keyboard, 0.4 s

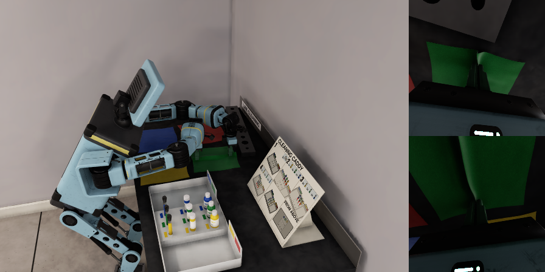R -62 1194 1709, 0 100 1, 16 1 -99, 2. L 121 1193 1742, 0 100 0, 16 0 -99, 2. Base. Camera 1216, -1 53 85, 100 2 0

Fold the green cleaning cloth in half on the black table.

R> r28 w1 i1 L> a1 r27 w1 i1 j1
